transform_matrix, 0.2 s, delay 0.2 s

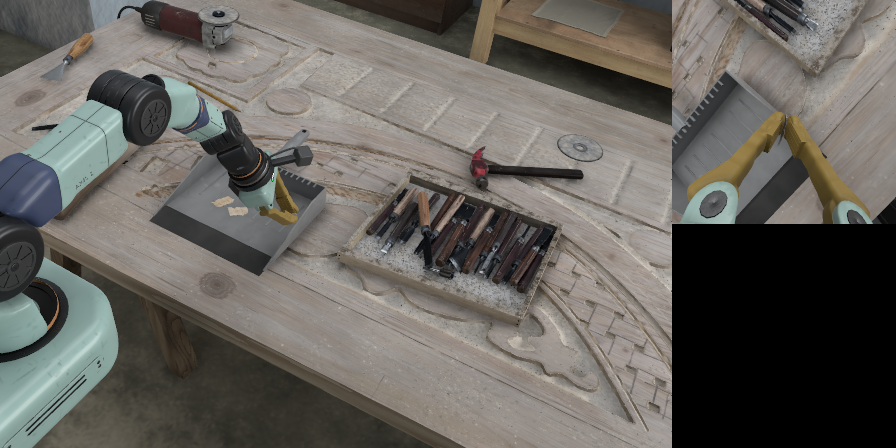R 528 -51 731, 41 -26 -87, -85 -45 -27, 2. Camera -173 -496 1488, 65 33 -68, 50 -86 7
matrix: 0.319 -0.852 0.415 0.528 -0.855 -0.447 -0.261 -0.051 0.408 -0.271 -0.872 0.731; gripper: 0.002

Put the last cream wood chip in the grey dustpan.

matrix: 0.403 -0.772 0.492 0.554 -0.827 -0.538 -0.166 0.002 0.393 -0.340 -0.855 0.691; gripper: 0.000
